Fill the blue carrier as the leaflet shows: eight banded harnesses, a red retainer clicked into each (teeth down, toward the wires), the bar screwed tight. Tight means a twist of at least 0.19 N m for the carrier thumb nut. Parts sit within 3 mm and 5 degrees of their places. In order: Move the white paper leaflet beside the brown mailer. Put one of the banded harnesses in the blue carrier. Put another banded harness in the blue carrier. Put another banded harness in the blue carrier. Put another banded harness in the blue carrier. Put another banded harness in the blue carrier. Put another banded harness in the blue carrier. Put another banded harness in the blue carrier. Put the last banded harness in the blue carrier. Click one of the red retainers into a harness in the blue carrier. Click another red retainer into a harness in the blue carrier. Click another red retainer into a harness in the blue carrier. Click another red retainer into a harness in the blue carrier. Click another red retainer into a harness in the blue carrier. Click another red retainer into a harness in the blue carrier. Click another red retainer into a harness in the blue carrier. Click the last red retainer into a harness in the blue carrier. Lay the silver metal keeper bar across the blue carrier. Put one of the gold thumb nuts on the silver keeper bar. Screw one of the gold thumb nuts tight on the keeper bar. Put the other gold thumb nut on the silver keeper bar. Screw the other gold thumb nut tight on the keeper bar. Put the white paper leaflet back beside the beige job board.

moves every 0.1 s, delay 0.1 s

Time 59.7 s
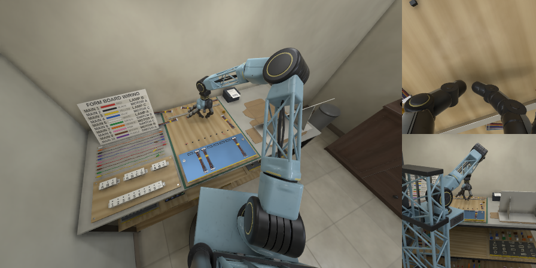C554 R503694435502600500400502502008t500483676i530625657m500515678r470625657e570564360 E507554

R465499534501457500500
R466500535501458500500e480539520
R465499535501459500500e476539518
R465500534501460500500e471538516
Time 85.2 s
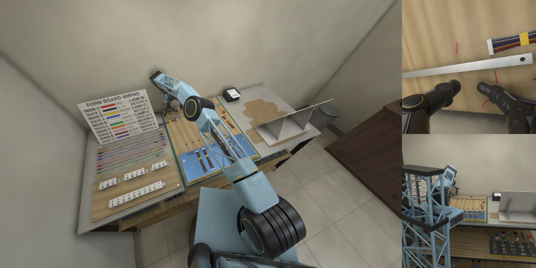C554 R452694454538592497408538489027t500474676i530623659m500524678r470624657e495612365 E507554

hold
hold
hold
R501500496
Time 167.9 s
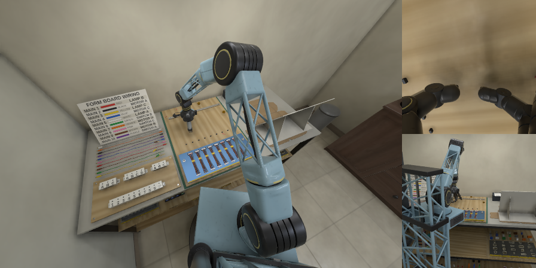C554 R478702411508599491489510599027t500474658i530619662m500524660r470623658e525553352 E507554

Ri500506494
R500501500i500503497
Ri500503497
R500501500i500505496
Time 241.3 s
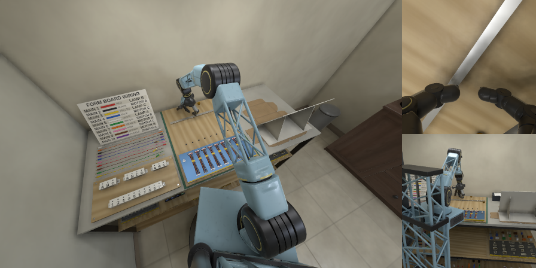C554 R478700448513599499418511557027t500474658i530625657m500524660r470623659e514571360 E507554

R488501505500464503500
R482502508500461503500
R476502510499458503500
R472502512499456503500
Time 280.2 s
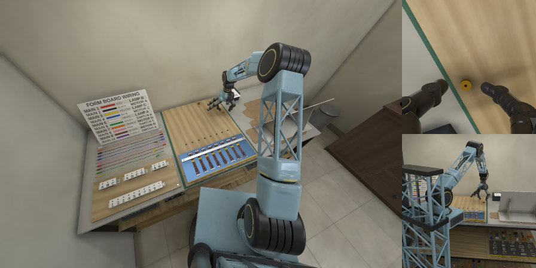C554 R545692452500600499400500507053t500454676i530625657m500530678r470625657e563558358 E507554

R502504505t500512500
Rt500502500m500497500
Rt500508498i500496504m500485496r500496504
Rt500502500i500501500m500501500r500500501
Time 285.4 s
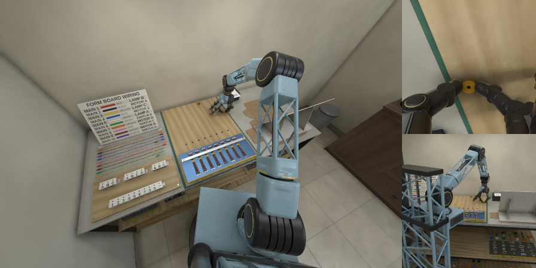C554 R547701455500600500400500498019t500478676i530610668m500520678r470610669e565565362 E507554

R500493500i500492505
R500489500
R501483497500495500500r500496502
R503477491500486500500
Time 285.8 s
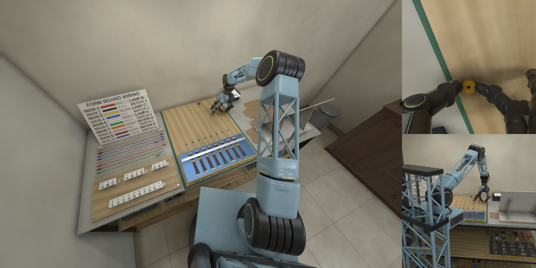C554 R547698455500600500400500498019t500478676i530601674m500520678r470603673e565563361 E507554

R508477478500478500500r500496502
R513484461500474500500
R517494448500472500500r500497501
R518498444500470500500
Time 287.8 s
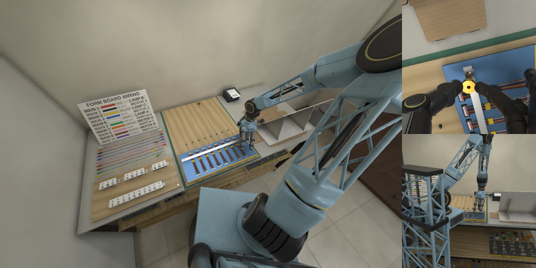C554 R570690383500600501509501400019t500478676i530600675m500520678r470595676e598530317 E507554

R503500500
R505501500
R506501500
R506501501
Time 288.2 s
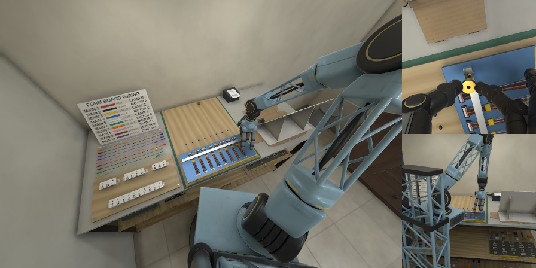C554 R570691383500600500508500400019t500478676i530600675m500520678r470595676e598530317 E507554

R506501501
R506502501
R504502500
R502502500
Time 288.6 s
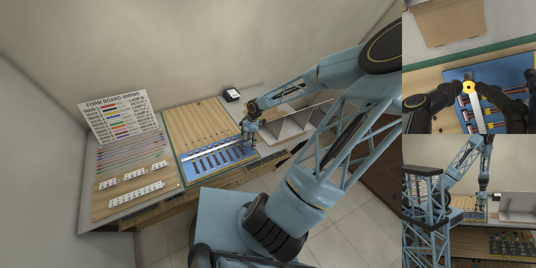C554 R573691384500600500508500400019t500478676i530600675m500520678r470595676e600530317 E507554

R501503500
R500504500
R500504500
R500503500
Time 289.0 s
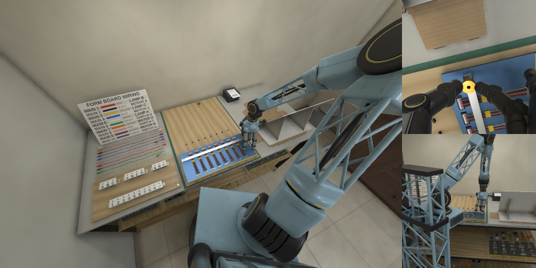C554 R573693384500600500508500400019t500478676i530600675m500520678r470595676e600531318 E507554

R500502500
hold
R500500500
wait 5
R500500500500501500500
R500500500500509500500
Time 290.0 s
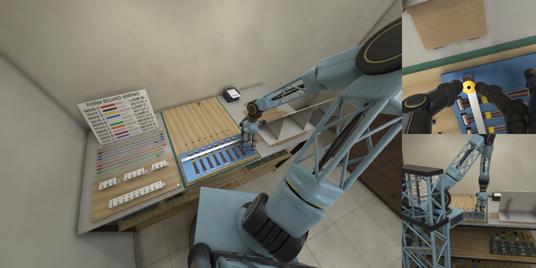C554 R573693384500600500508500400019t500478676i530600675m500520678r470595676e600531318 E507554

R500500500500521500500
R500500500500536500500
R500500500500548500500
R500500500500555500500
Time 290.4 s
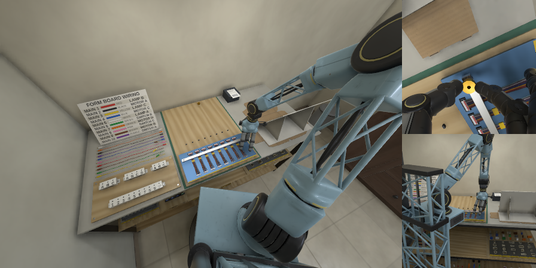C554 R573693384500600500481500402019t500478676i530600675m500520678r470595676e596530319 E507554

R500500500500556500500
R500500500500556500500
R500500500500556501500
R500500500500556501500
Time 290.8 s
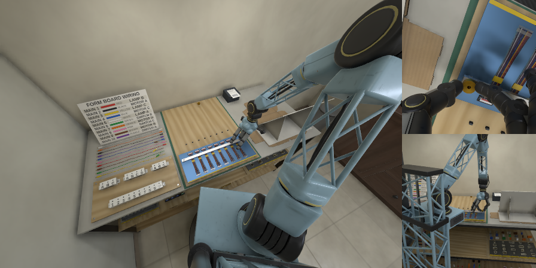C554 R573693384500600501418501443019t500478676i530600675m500520678r470595676e585527321 E507554

R500501500499555500500
R500501500499555500500
R500500500499555500500
R500500500500556500500
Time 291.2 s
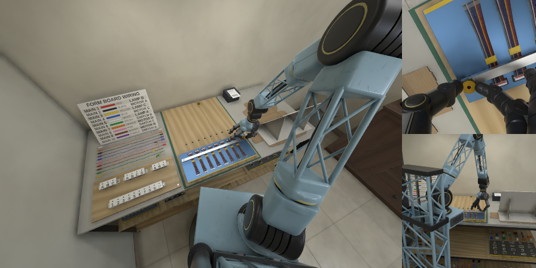C554 R573693383500600500402500517019t500478676i530600675m500520678r470595676e575525323 E507554

R500501500500556500500
R500500500500556500500
R500500500500555500500e471500506
R500501500499555500500
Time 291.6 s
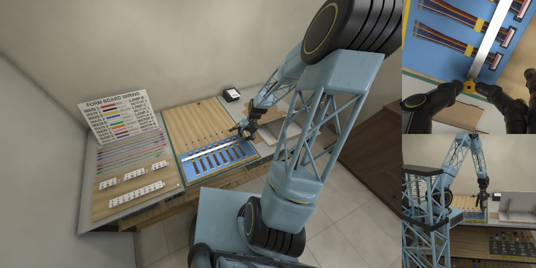C554 R573693384500600500443500582019t500478676i530600675m500520678r470595676e566524324 E507554

R499501500499556500500
R500501500500556500500
R500501500500556500500
R500501500500555500500
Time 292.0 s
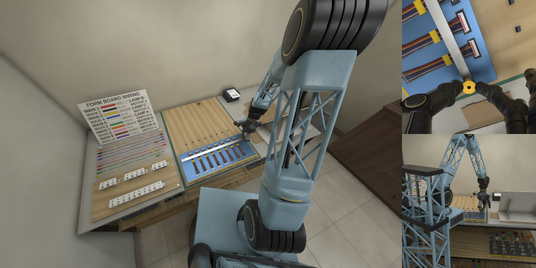C554 R573693384500600500518500598019t500478676i530600675m500520678r470595676e555525327 E507554

R500501500499555500500
R500501499499556500500
R500501500500556500500
R500501499500556499500
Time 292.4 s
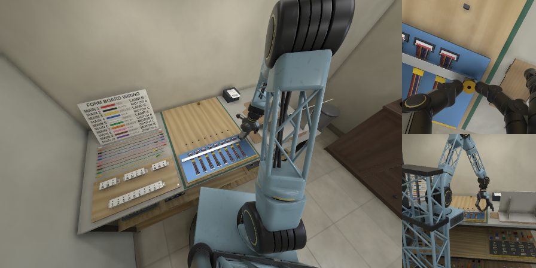C554 R573693384499600500582501557019t500478676i530600675m500520678r470595676e545526328 E507554

R499501499500555499500
R499501500499555500500
R500501499500555500500
R500502499500555500500e470512506
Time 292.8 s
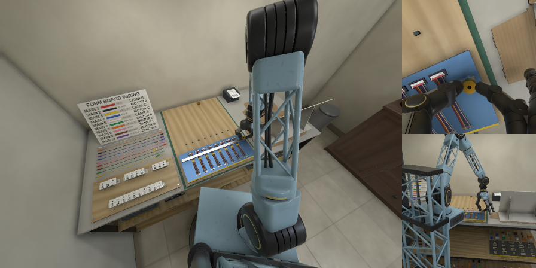C554 R574693384500600500598500483019t500478676i530600675m500520678r470595676e534529330 E507554

R500502499500554500500
R499502499499553500500
R500502499499553500500
R499502499499552500500
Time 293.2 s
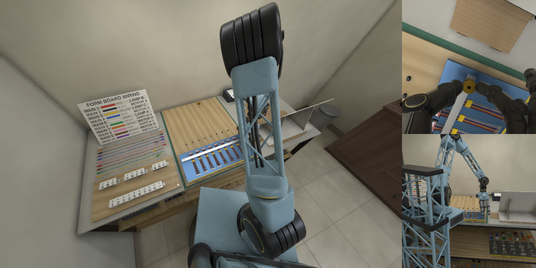C554 R574693384500600500559500419019t500478676i530600675m500520678r470595676e523533332 E507554

R500502499500551500500
R500502499500551500500
R499502499499551500500e471520506
R499502499499547500500
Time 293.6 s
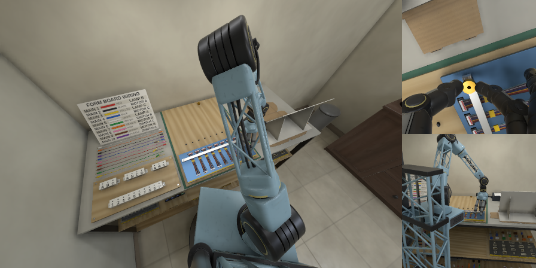C554 R574693384500600501490501400019t500478676i530600675m500520678r470595676e512539334 E507554

R499502499499539500500
R500502499500527500500
R500502499500513500500
hold
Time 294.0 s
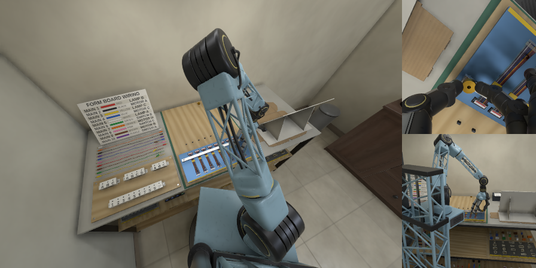C554 R574693384500600500439501421019t500478676i530600675m500520678r470595676e503545336 E507554

hold
R499502500499497500500t500508497m500489496
R499502499499495501500t500503499m500496499
R499502499500488501500t500499500m500500501
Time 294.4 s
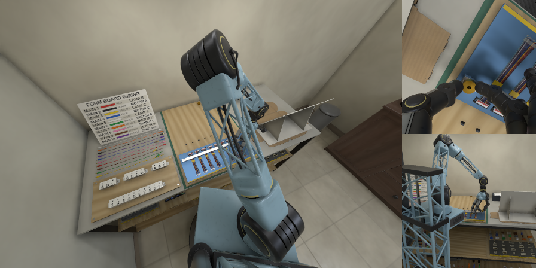C554 R574693384501600500437501423019t500478676i530600675m500520678r470595676e503545336 E507554

R499502499500480500500m500501500
R500502499500467500500t500499500e514491499
R499501500500457500500m500501499
R500500500500451500500t500498500m500503500
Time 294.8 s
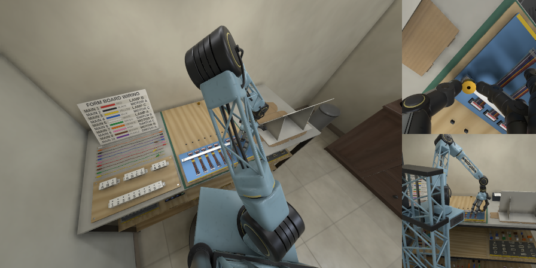C554 R573693384500600500459500409023t500476676i530600675m500522678r470595676e507543336 E507554

R500499499500449500500t500497500m500504500
R500499500500448500500t500497500m500502500
R500499500500448500500i500510494r500512494
R500500500500447500500i500514491r500517491
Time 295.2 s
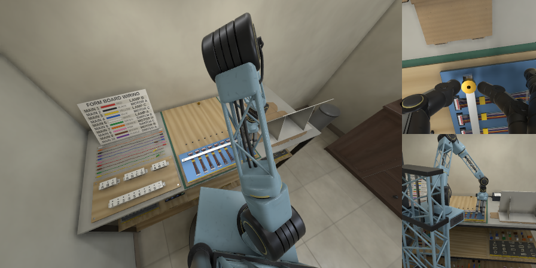C554 R573694383500600500528500404029t500473676i530600675m500525678r470595676e517536334 E507554

R500500500501447500500i500514490r500516490
R501500500501447500500i500513490r500515489
R500499500500446500500i500512491r500513490
R500499500500445500500
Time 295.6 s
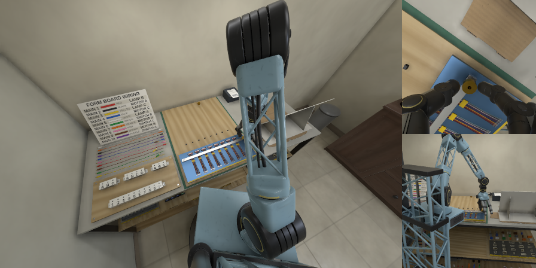C554 R573694384500600500585500448030t500472676i530615664m500525678r470614665e528531331 E507554

R500499500500444500500i500504496r500505496
R501499499500444501500
R500499500500444501500i500502498
R500500500500445500500r500501499e524495496
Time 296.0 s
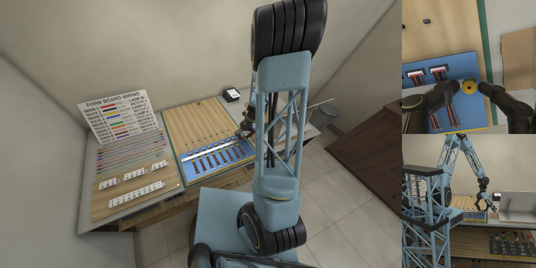C554 R573693384500600500597500524030t500472676i530621660m500525678r470624658e540527329 E507554

R500500500500445500500
R500500500500444500500
R501500500500444500500
R501499499500445500500
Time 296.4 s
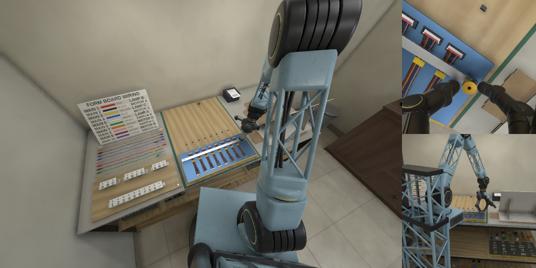C554 R573694384500600500552500586030t500472676i530623659m500525678r470624657e550526328 E507554

R500499499500445500500
R500499500500445501500
R500500500500444501500
R501500500500444500500
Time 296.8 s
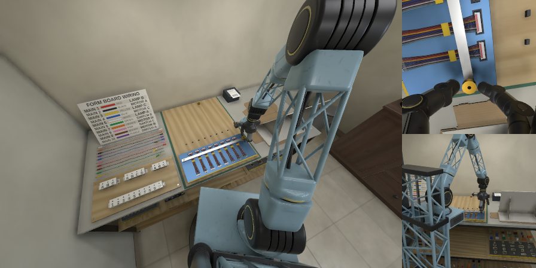C554 R573693383500600500476500597030t500472676i530623658m500525678r470625657e560525326 E507554

R500500500501445500500
R500500500500445500500
R501500500500445500500e523502497
R500500500500444500500
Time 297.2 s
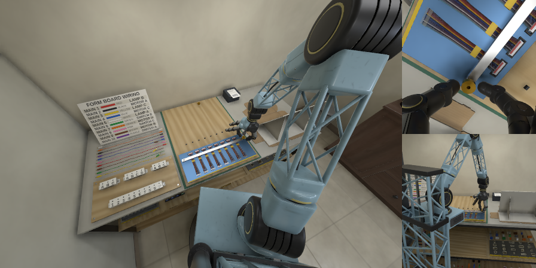C554 R573693383500600500414500552030t500472676i530623658m500525678r470625657e570525324 E507554

R500500500500444500500
R501500500500445500500
R501500500500445500500
R500500500500445500500
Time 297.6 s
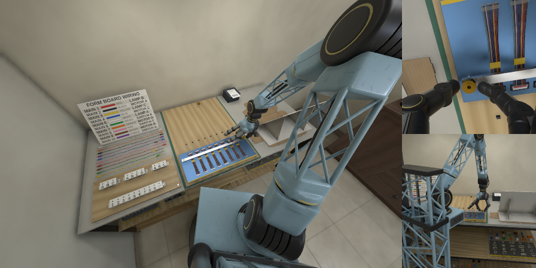C554 R573694384501600500403501476030t500472676i530623658m500525678r470625657e580526322 E507554

R500500500500444500500
R500500500500444500500
R500500500500445500500
R500500500500449501500
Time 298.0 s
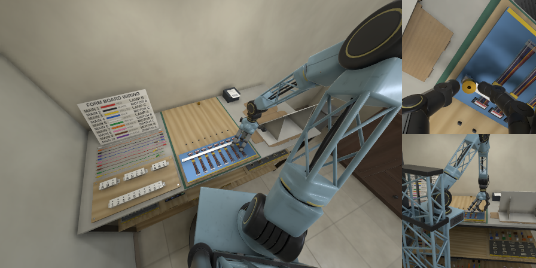C554 R573694384501600500449500414030t500472676i530623658m500525678r470625657e591529320 E507554

R500500500500460501500
R500500500500474500500e511504498
R499500500500487500500
R499500500500495500500
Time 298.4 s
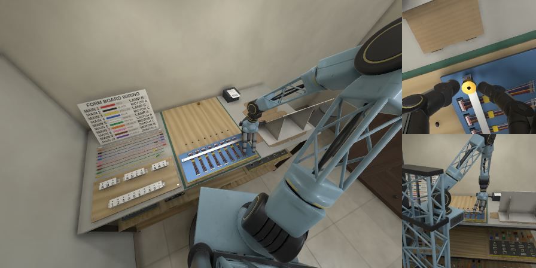C554 R573694384500600500504500400030t500472676i530623658m500525678r470625657e600532319 E507554

hold
hold
hold
R499501499500502500500t500503500i500502498m500497500
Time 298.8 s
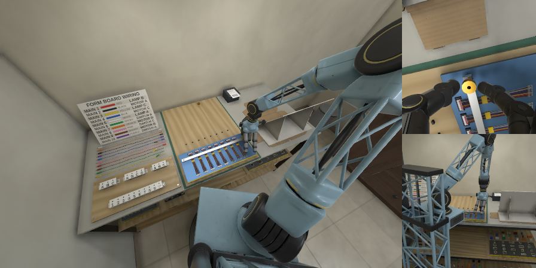C554 R573694384500600500509500400030t500472676i530623658m500525678r470625657e600532319 E507554

R499501499500505500500t500506500m500495500
R499501499500512500500m500495500
R499500500500520500500t500506500i500502498m500495500
R500500500500535500500t500501500m500499500
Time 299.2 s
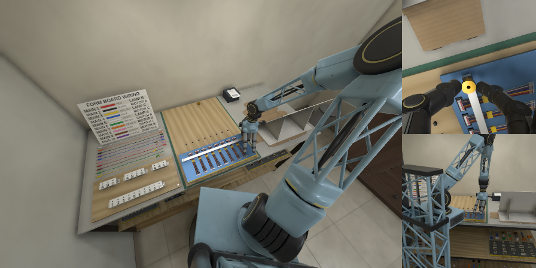C554 R573694383500600500501500400023t500476676i530622659m500522678r470625657e599531319 E507554

R500500500500548500500t500505498i500501499m500494498r500498502
R500500500500555500500t500508497i500498502m500488496r500493506
R500500499500556500500t500510496i500494505m500485494r500493506
R500500499500557500500t500510496i500492506r500492506
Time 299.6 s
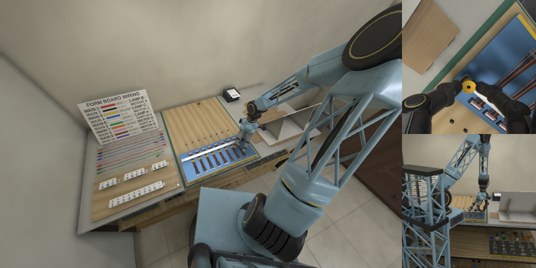C554 R573694384500600500445500417020t500477676i530621661m500520678r470622659e590529320 E507554

R500500499500559500500t500511496i500492506m500485494r500492506
R500500500499559500500i500494504m500486495r500492506
R499499499499559500500i500498501r500492505
R499500499500559500500r500492505
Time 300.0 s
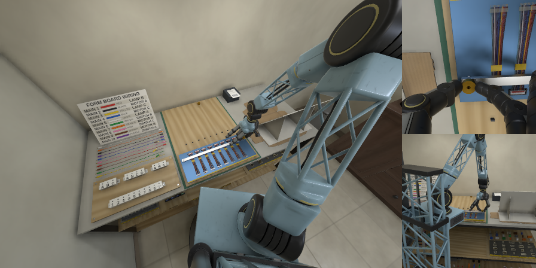C554 R573694384500600500401500483019t500477676i530608670m500520678r470612667e579526322 E507554

R499500499500559500500i500503498r500492505
R499500499500559500500r500492505e470498505
R499500499499559500500
R499499499499559500500
